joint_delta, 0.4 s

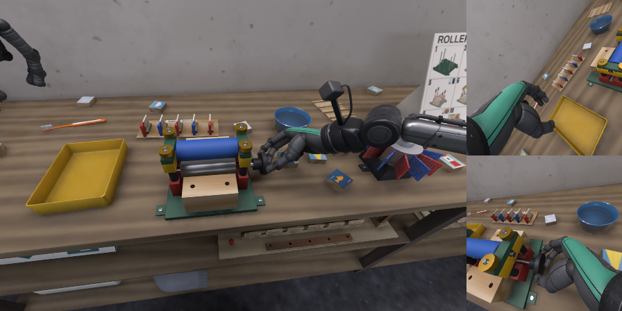R joints 113 79 -112 127 90 -35 68, 456 -136 61, -16 71 -68, 97 -2 -26, 32, tips 15 23 124, 23 83 126, 6 57 120, -10 43 56, -22 41 51. L joints 126 76 -88 106 99 -78 8, 501 299 245, -1 2 -100, -90 43 1, 40, tips 15 -19 124, 24 -74 126, 6 -74 125, -10 -40 66, -22 -39 60. Torso joints 204. Base. Head -7 36. Camera 162 -11 393, 69 -10 -71, -12 -99 2

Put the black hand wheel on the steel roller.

R502486502507467494544501t500499500i500501500m500501500r499499500l501499501 L500500500500500500500501t501501500i500499500m500500500r500500500l500500500 B500500500 E499500
